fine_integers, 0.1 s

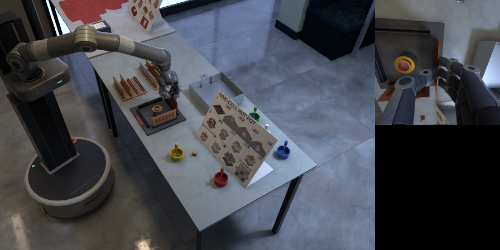R 516 559 913, 4 12 -99, 27 95 12, 0, tips 0 -12 175, 30 9 178, 0 10 178, -30 10 178. Base. Camera 1610 -412 2199, -48 49 -73, 71 70 0
51637,55925,91314,4310,30829,1892,0,0,-1239,17547,3034,921,17817,0,962,17812,-3034,1019,17776,0,0,0

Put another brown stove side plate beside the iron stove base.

51647,55950,90590,4369,30797,1928,0,0,40,16903,3034,154,17520,0,211,17536,-3034,433,17505,0,0,1
